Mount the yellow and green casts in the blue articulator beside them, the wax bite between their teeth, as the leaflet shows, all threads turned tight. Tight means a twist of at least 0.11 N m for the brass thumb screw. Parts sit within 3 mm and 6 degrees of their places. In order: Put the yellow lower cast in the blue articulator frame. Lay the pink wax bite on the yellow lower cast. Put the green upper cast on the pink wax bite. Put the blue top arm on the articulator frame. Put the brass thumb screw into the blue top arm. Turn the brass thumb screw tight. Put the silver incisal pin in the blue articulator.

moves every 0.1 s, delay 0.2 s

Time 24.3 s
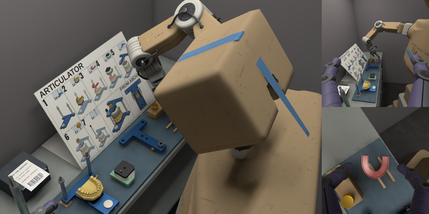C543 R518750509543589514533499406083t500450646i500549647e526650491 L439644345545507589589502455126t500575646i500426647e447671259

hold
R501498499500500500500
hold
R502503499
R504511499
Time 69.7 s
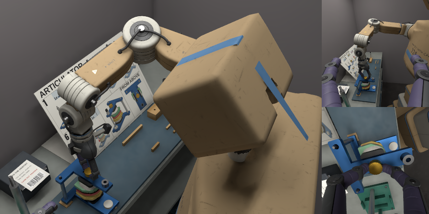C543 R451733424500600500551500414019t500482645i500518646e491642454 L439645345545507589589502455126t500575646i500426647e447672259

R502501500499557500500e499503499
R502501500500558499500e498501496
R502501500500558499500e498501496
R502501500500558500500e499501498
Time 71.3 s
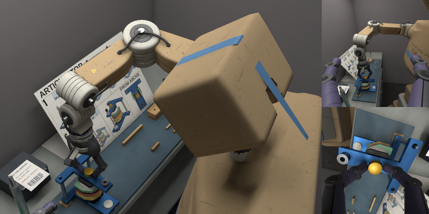C543 R451732424500600500407500537027t500478645i500521646e491646454 L439644345545507589589502455126t500575646i500426647e447672259

Rt500499500
R501499501500496500500t500498500i500502500
R501499501500477500500e500494498
R502499500500456501500
R503499500500445501500
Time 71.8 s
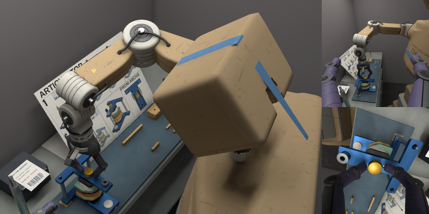C543 R451733424500600500405500532031t500476645i500524646e491645454 L439644345545507589589502455126t500575646i500426647e447672259

R502499500500443500500e500488494
R501498500500442500500
R501498501500443500500
R502499501500442500500
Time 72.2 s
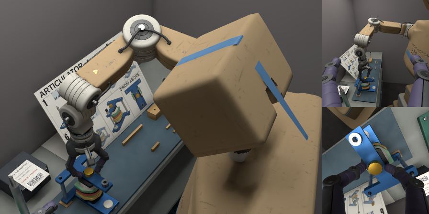C543 R451733424500600500410500456032t500475645i500524646e492641453 L439644345545507589589502455126t500575646i500426647e447672259

R502499500500443500500
R502499500500442501500e500488491
R502499501500444500500
R502498501500443500500e500494495
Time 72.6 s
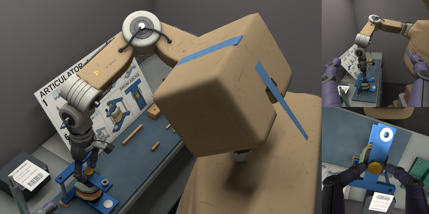C543 R451733424500600500473500404032t500475645i500524646e492637451 L439644345545507589589502455126t500575646i500426647e447672259

R502498501500443500500e499501498
R502499501500444501500
R502499501500443501500e499502499
R502499500500442500500
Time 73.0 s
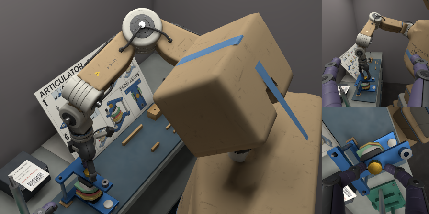C543 R451732424500600500552500414032t500475645i500524646e492633449 L439645345545507589589502455126t500575646i500426647e447672259

R502499500500443500500e499501498
R501498501500443501500e499503500
R501499501500442501500
R502499501500443500500e499502499
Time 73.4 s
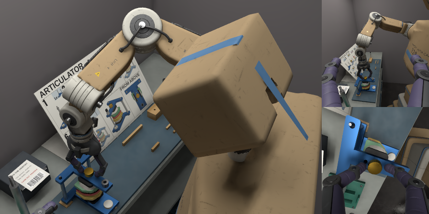C543 R451732424500600500598500481032t500475645i500524646e492633449 L439644345545507589589502455126t500575646i500426647e447672259

R502498500500443500500e499503500
R501499501500443501500e499502500
R501499501500442501500e499501498
R501499501500444500500e499502498
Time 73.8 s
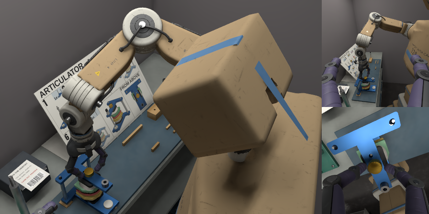C543 R451732424500600500580500560032t500475645i500524646e492633449 L439644345545507589589502455126t500575646i500426647e447672259

R501499501500444500500e499502498
R502499500500444501500e499502500
R502499500500442501500t500499500
R502499501500443500500t500504499i500492498
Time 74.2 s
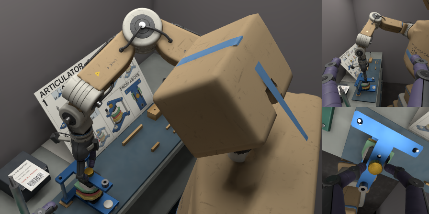C543 R451732424500600500510500600032t500475645i500524646e492633449 L439644345545507589589502455126t500575646i500426647e447672259

R501498501500446500500t500504500i500496500
R501498500500467500500t500503501i500496501
R501499500500487500500t500503501i500503501
R502499501t500504501
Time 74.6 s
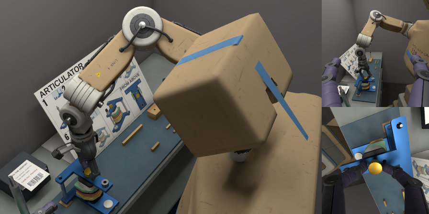C543 R451732424500600500437500578025t500478645i500520646e492631447 L439644345545507589589502455126t500575646i500426647e447672259

Rt500505500i500502500
Rt500505498i500491498
Rt500515493i500475490
Rt500524488i500463481
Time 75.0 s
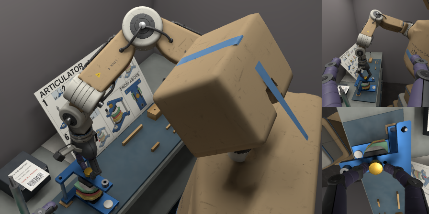C543 R451732424500600500434500575025t500481647i500523647e492630447 L439644345545507589589502455126t500575646i500426647e447672259

Rt500526486i500462479
hold
R502500500t500526487
R502501501500503500500
R501501501500523500500
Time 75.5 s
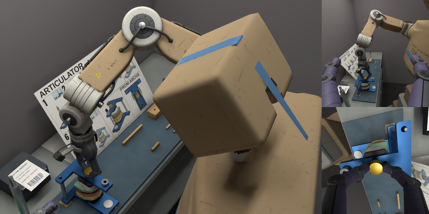C543 R451733424500600500434500575019t500483645i500519646e492630447 L439644345545507589589502455126t500575646i500426647e447672259

R501501501500544500500
R501501501499555500500
R501501501500557500500
R502501501500557500500
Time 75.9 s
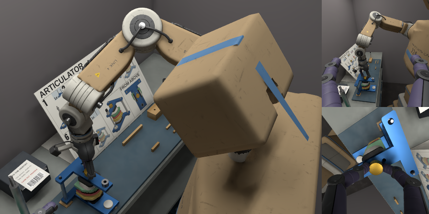C543 R451733424500600500470500595019t500483645i500519646e492632448 L439644345545507589589502455126t500575646i500426647e447672259

R502501501500558500500
R502501501500558500500
R502501500500558500500
R502501500500557500500
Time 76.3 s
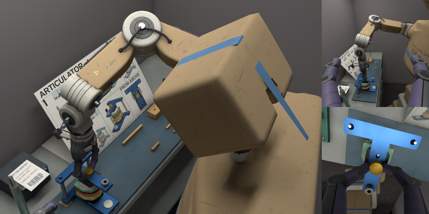C543 R450733424500600500550501587019t500483645i500519645e492637452 L439644345545507589589502455126t500575646i500426647e447672259

R502501501499558499500
R502501500499559499500e498510500
R502501500500558500500e499503499
R503501500500558500500e499501498
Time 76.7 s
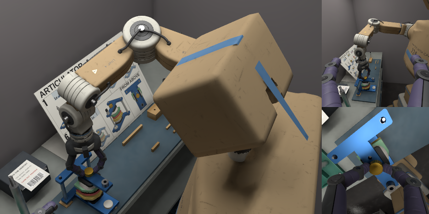C543 R450733424500600499598500522019t500483645i500519645e491642454 L439644345545507589589502455126t500575646i500426647e447672259

R503501500500558500500e499501498
R502501500500557499500e498501496
R502501499499557499500e498504497
R502501499499557500500e499503499
